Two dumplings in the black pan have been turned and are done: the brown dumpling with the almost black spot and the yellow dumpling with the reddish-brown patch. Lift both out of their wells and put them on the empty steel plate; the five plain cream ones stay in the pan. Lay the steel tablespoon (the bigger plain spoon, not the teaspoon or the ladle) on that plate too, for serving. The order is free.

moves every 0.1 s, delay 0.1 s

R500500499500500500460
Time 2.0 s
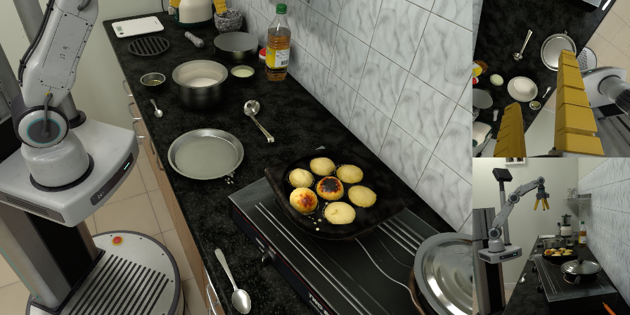C542 R483578472500600500463500407101e433549443

R501503494500501500460
R502508486500502500460
R504514474500504500500
R505521464500506500500
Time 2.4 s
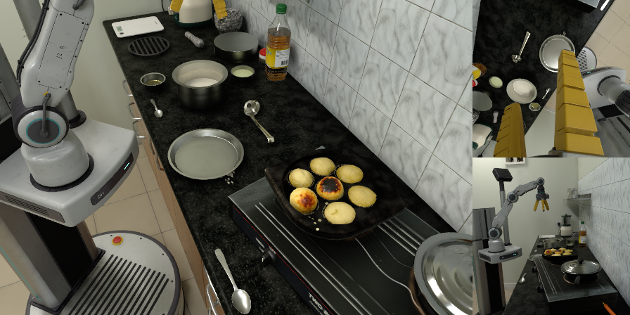C542 R485581466500600500460500408099e430546438

R507525458500508500460
R507526456500508499461
R507527456500508499500
R507527455500508500500
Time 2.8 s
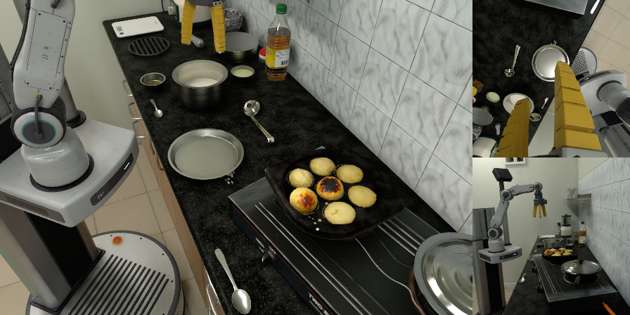C542 R487593447500600500449500414068e424542429

R508527455500508500500
R508527455500508500500
R507526455500508500500
R508526456500508499500
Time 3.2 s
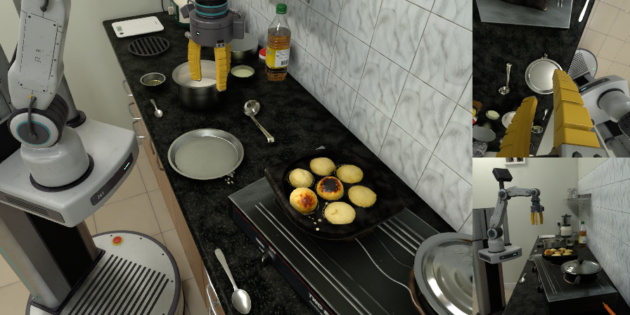C542 R491605428499600500439500421055e425542422

R508527456500508499500
R508528455500508500500
R508528455500508500500
R508527455500508499500
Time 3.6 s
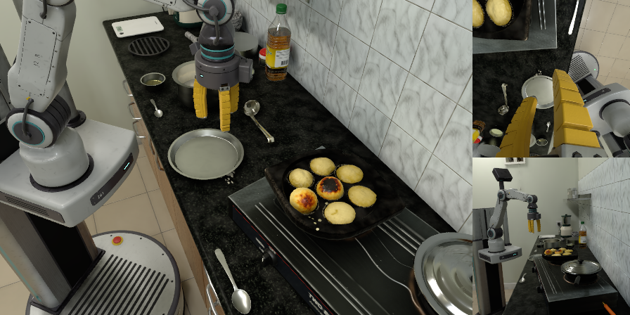C542 R494618408500600500430500429055e429544416

R507527455500508499500
R508527455500508500500
R508527456500508500500
R508527456500508499500
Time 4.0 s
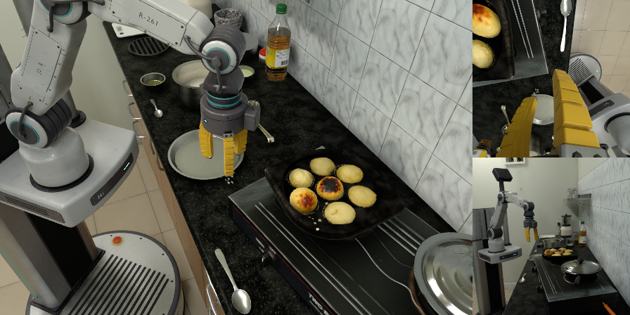C542 R497630389499600500421500438055e436549407

R508528455500508499500
R508528455500508500500
R508527456500508500500
R508527456500508499500
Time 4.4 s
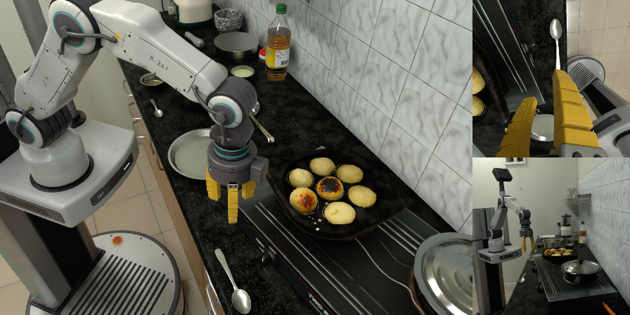C542 R500642369499600500414499448055e444558395

R508526457500508499500
R507525459500508499500
R506522464500507499500
R505518471500505499500
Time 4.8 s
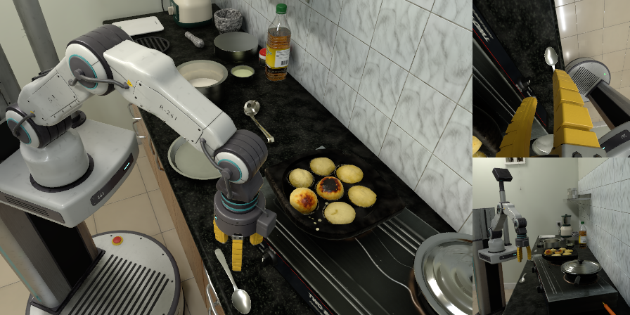C542 R503653351499600500409500459055e450569384

R504513479500504499500
R503509485500503499500
R502506490
R501504493500501500500
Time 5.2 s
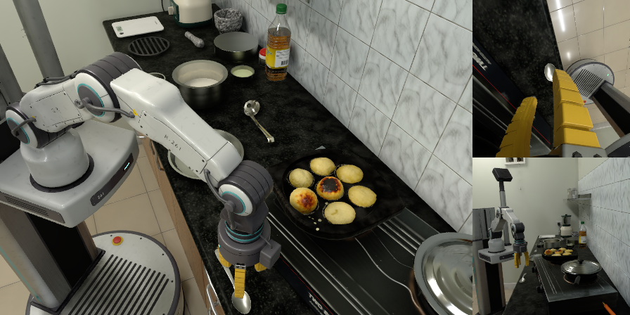C542 R505658344500600500407500463055e452576379

R500502496
R500501498
R500500499
hold
